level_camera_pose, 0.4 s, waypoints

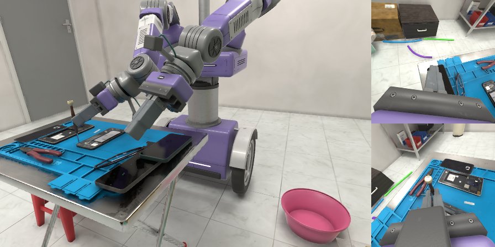R -299 191 569, -84 53 -12, -14 0 99, 8. L -99 151 372, -58 64 -50, -65 0 76, 0. Camera 272, -1 35 94, 100 4 0
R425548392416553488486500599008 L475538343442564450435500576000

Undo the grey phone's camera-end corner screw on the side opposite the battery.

R425549392417553486483500599000
